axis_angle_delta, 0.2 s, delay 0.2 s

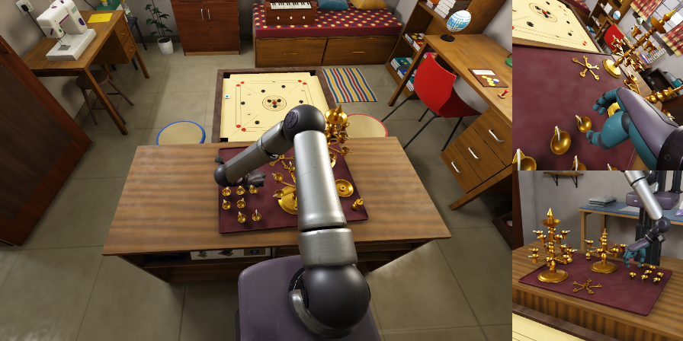R 541 108 864, 3 -6 -100, 52 -85 7, 41, tips 15 19 124, 24 75 125, 7 75 126, -10 40 66, -22 39 59. Base. Head -6 54. Camera 16 148 1711, 58 -6 -82, -10 -100 0

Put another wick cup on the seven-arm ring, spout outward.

position: 0.1 0.0 -2.5; rotation: -0.05 -0.90 -0.44 0.6; gripper: 4.1; thumb: 0.0 0.0 0.0; index: 0.0 0.0 0.0; middle: 0.0 0.0 0.0; ring: 0.0 0.0 0.0; little: 0.0 0.0 0.0
base: 0.0 0.0 0.0
head: 0.0 -0.1
